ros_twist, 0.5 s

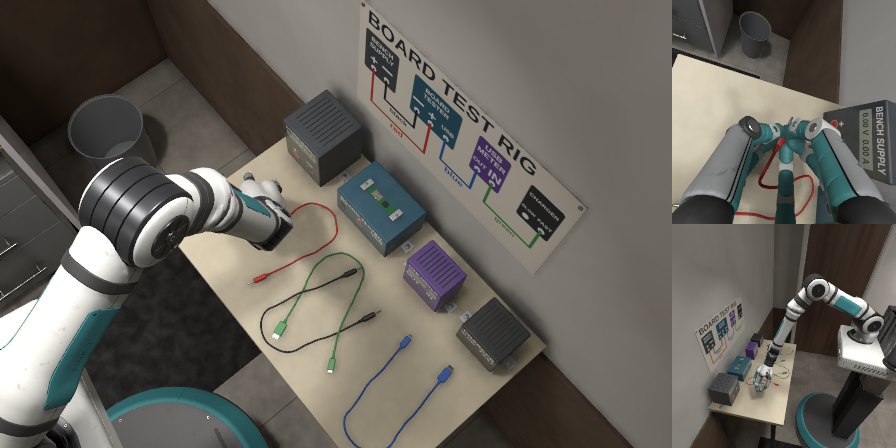R 550 330 107, 14 62 -77, 88 -43 -20, 10, tips 0 -12 144, 11 -4 144, 6 9 144, -6 14 145, -13 -8 145. Base. Camera 385 -274 1369, 20 33 -92, 85 -53 -1

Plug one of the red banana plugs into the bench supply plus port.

twist: {linear: {x: 0.063, y: 0.046, z: 0.055}, angular: {x: 0.04, y: -0.02, z: -0.95}}
gripper: {position: 0.000}
thumb: {thumb_x: 0.000, thumb_y: 0.000, thumb_z: 0.000}
index: {index_x: 0.000, index_y: 0.000, index_z: 0.000}
middle: {middle_x: 0.000, middle_y: 0.000, middle_z: 0.000}
ring: {ring_x: 0.000, ring_y: 0.000, ring_z: 0.000}
little: {little_x: 0.000, little_y: 0.000, little_z: 0.000}
cmd_vel: {linear: {x: 0.000, y: 0.000}, angular: {z: 0.000}}
